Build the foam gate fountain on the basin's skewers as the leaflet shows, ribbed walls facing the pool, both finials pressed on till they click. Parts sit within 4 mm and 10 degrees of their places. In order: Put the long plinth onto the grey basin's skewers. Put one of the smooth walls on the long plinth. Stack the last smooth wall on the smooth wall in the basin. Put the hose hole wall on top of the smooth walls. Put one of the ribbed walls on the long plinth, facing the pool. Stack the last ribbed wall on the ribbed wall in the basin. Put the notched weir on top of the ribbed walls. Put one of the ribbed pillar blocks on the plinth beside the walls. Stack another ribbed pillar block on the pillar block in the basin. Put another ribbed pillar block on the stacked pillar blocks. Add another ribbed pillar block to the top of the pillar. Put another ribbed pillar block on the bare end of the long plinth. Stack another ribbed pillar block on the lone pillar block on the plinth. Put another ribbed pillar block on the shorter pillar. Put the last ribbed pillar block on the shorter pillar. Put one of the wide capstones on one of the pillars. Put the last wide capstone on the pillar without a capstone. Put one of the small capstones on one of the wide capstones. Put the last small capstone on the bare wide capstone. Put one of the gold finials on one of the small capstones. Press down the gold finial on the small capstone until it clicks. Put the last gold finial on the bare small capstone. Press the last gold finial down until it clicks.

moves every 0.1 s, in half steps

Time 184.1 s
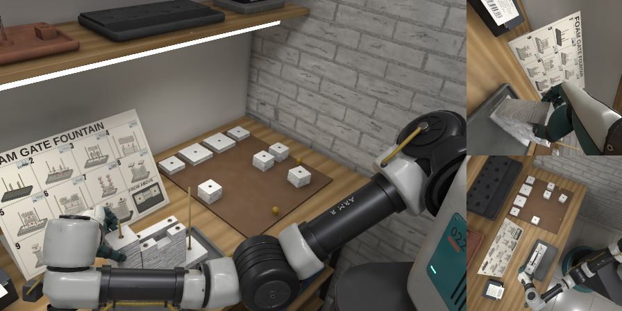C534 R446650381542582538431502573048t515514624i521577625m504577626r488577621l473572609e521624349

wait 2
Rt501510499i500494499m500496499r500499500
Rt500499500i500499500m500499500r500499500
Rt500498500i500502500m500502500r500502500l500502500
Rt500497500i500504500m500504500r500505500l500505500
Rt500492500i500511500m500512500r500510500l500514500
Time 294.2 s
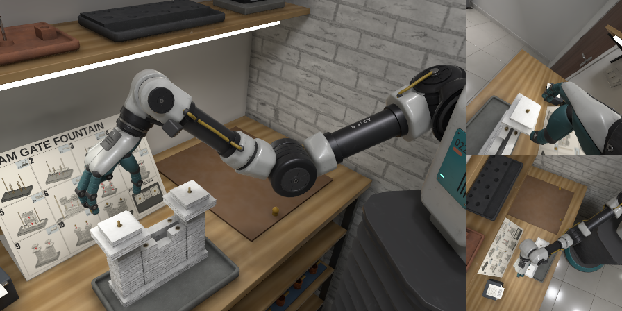C534 R450622388501600499423500437074t515502624i524592625m506591626r490540566l479540559e537610402

B495551463
B494557459
B494560457
B494560457
B494558458
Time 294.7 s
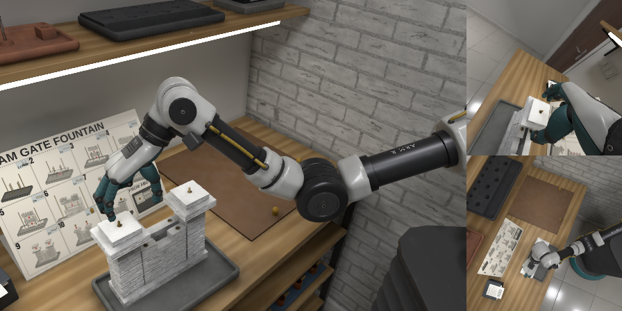C534 R460622383501600500414500449074t515502624i524592625m506591626r490540566l479540559e548610385

B495554461
B495546467
B496538472
B497527480
B498516489
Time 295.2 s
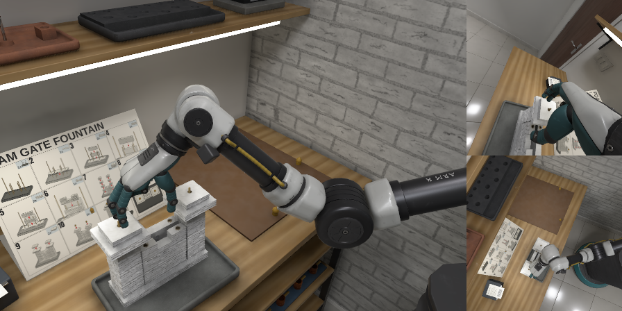C534 R467622378501600500409501459074t515502624i524592625m506591626r490540566l479540559e554609371

hold
hold
hold
hold
hold
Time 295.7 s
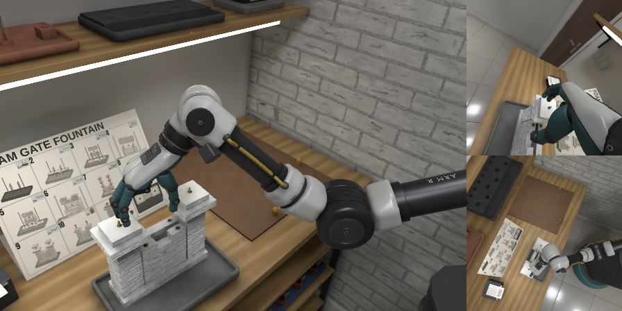C534 R467622380501600499409500459074t515502624i524592625m506591626r490540566l479540559e555610370

hold
R525500520500496500500t500510500i500489500m500489500
R548504550498492501500t500512500i500488500m500488500
R568508574497488503500t500511500i500488500m500488500
R580508583497484503500t500510500i500488500m500488500
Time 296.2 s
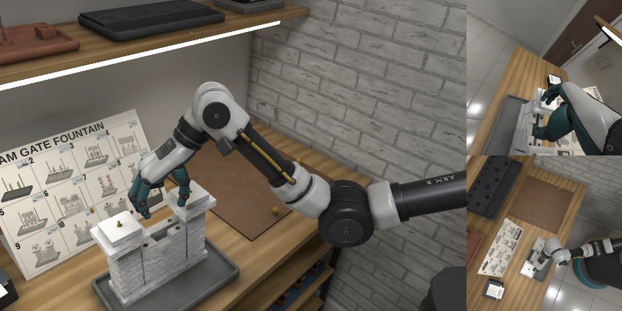C534 R475623387500600499411499455052t515513624i524580625m506580626r490540566l479540559e559615378

R586508587499484503500t500509500i500495500m500494500
R585510585498484501500t500503500i500495500m500495500
R586512582498484501500t500503500i500497500
R583516581498484501500i500498500
R583524581498486501500t501509498i499496499m500495498r500500499l500500499
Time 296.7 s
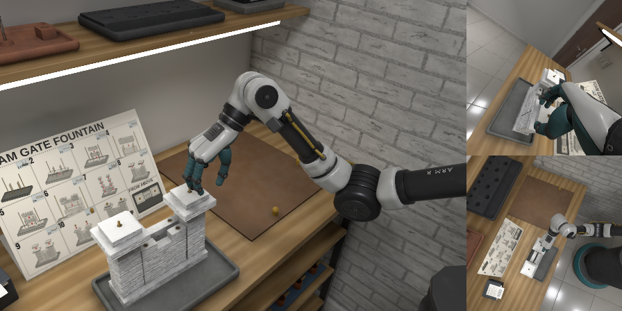C534 R496627410498600498418497443035t515521625i524571625m506571626r490540566l479540559e577623405

R579532576500486500500t500503499i500498499m500498499r500501500l500500501
R578546573499486498500t500499500i500500501m500501500r500500501
R571556567499486498500t500497501i500502501r500500501
R568566564501486497500
R565570562501486497500
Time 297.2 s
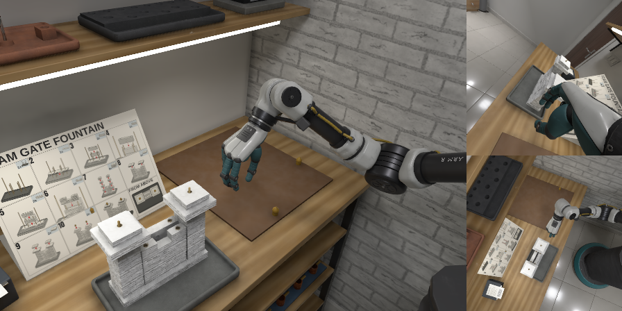C534 R514640429499600497426498433033t515523624i523571626m506571625r490540566l479539560e601621425

R567574562501486497500
R567576562501488497500
R568576559502488499500
R566574558503488501500
R565572556503490501500
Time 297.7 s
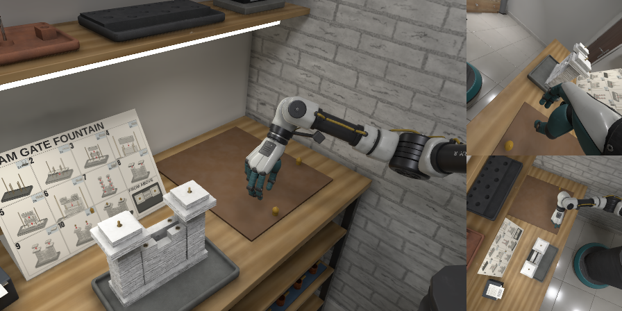C534 R531660446500600498434499425033t515523624i523571626m506571625r490540566l479540560e616617433

R564570552502490499500
R555558543502492499500
R542540531503494501500
R523518515
hold
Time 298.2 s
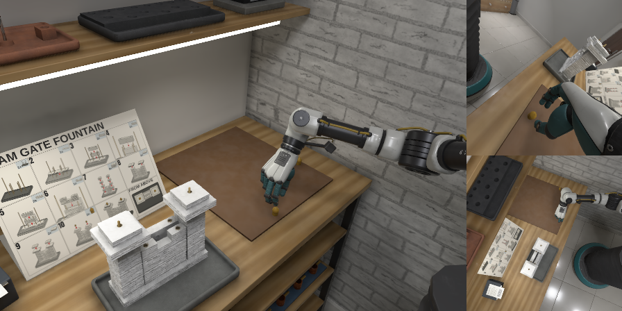C534 R543674456500600500439500421033t515523624i523571626m506571625r490540566l479540560e621616434

hold
hold
R501516497
R503534497
R503544497
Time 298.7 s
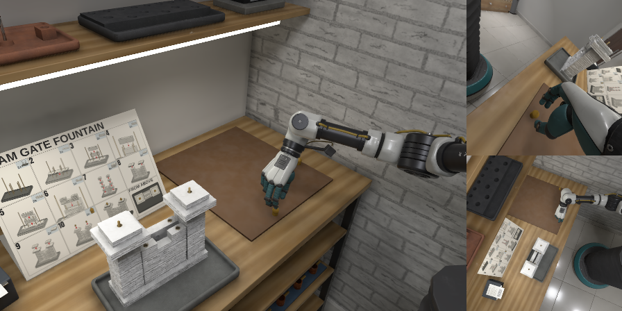C534 R543678456500600500439500421033t515523624i523571626m506571625r490540566l479540560e620618433

R503540497
R503536497
R501530497
R501514497
R501502497
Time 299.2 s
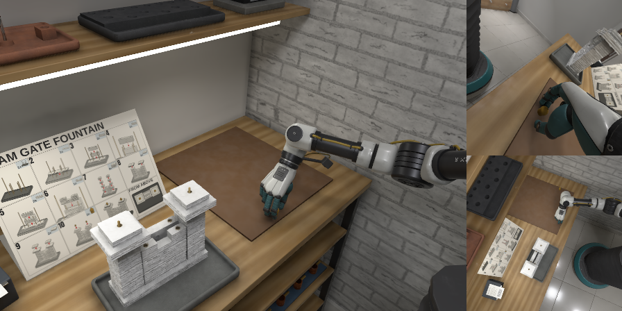C534 R543687456500600500439499421033t515523624i523571626m506571625r490540566l479540560e616622429

hold
Rt500506500i500493500m500494500
R501496497t500512500i500487500m500488500
Rt500512500m500488500
Rt500504499i500497499m500498499r500500499l500500499
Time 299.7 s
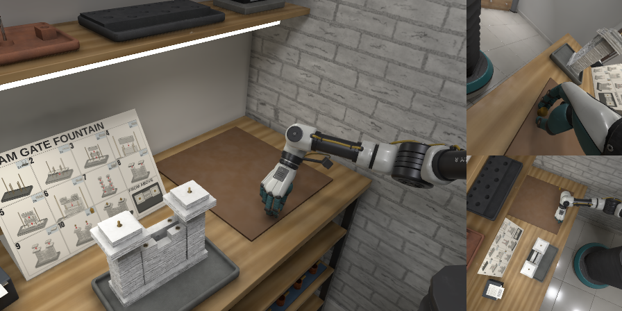C534 R543687456500600500439500421013t515532625i524560626m506561625r490540566l479540560e616622429

Ri500498500m500499500
Rt500504498i500496499m500497499
Rt501509497i499493498m500494498r500500497l500500498
Rt501513497i499493498m499494498l501500497
Rr500500497
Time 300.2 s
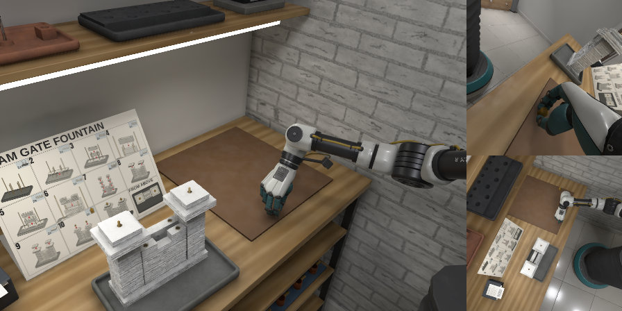C534 R543687456500600500439500421010t515534623i524558625m506559625r490540563l479540557e616622429

Rr500500497l501501498
R501494497t500510497m500494497r500500497l500500498
R501484497r500500497l500500498
R501472497r500500497l500500498
R501458497
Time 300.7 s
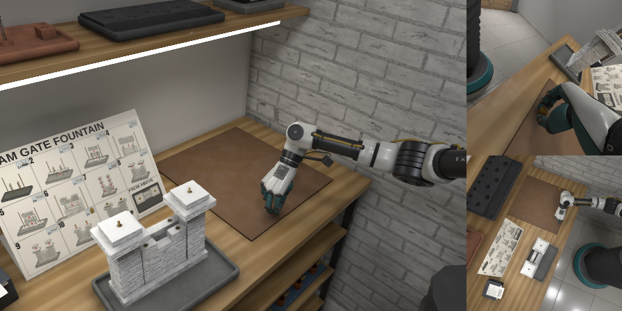C534 R543684456500600500439500421009t516535624i524558625m506560625r490540559l479540554e617621430

R501448497r500501498l500501498
R501444497
R501448497
R501466497r499501499l500501499
hold
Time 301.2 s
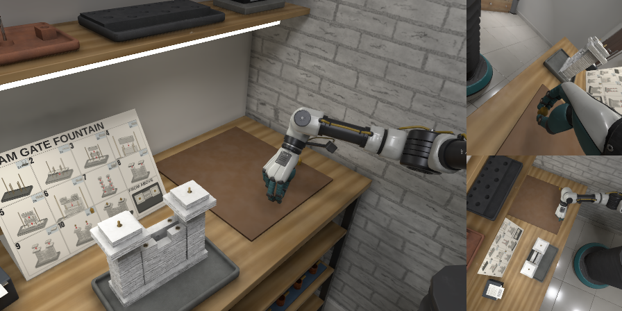C534 R543673456500600500439500421009t516535624i524558625m506560625r490541557l478541552e622615435

hold
Rr500502499
R498494494
R478476483500502500500
R456454470500504500500
R434436457499504498500
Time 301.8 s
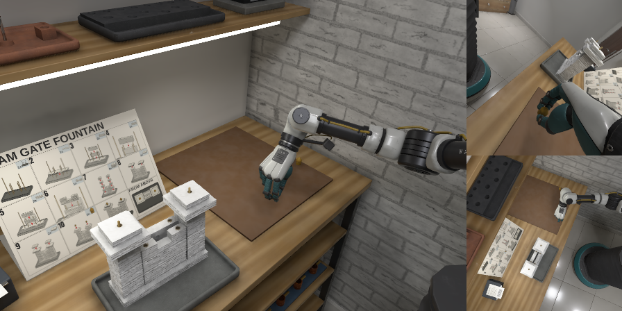C534 R539669454500600500438500422009t516535624i524558625m506560625r490543556l478542551e619615434

R423426451499506498500
R419422446500508500500
R421420445500508500500
R421420445499506503500
R421420447501506502500
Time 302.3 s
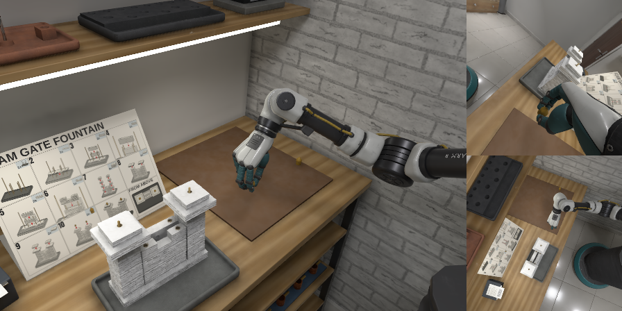C534 R519650440500600499433499425009t516535624i524558625m506560625r490543556l478542551e602619427

R420422443501508502500
R419424442500508500500
R418428440500508500500t499510497i499494498m500495498
R418434438501508502500
R421450434503508501500
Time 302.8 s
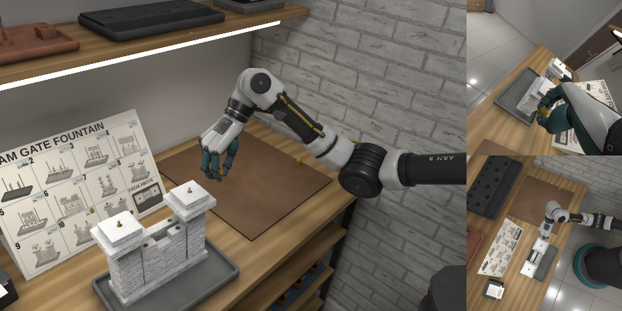C534 R499633427500600499429499430009t515535624i524558625m506560625r490543556l478542551e577616412

R423464436502508499500
R440480446502506499500
R459488460
R481494479
hold
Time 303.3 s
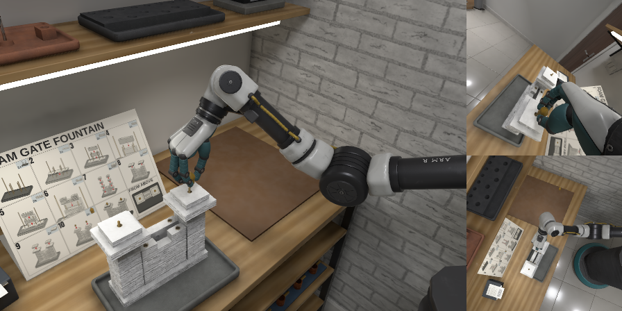C534 R483627414500600500426500433009t515535624i524557625m506560625r490543556l478542551e564610400

hold
hold
hold
R501502497t501510497
R501508497
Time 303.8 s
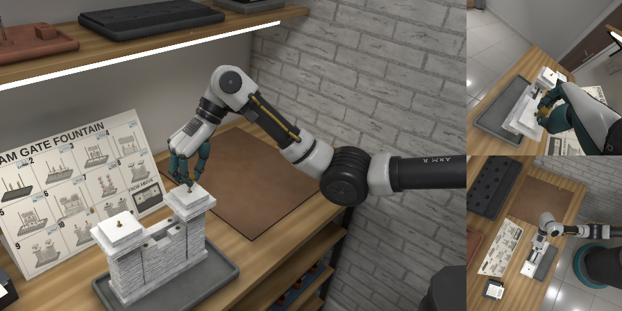C534 R484627414500600500426500433009t515535624i524557625m506560625r490543556l478542551e564611400

R504514499
R504516499
R501516497
R501514497
R504512499
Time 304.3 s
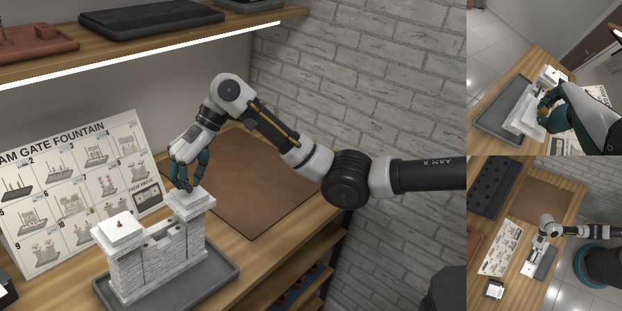C534 R483632414500600500426500433009t515535624i524557625m506560625r490543556l478542551e565612400

R504506499
R504500499
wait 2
Rt501505499i499497499m500497499
Rt500499500i500499500m500499500
Rt500498500i500502500m500502500
Rt500496500i500504500m500504500
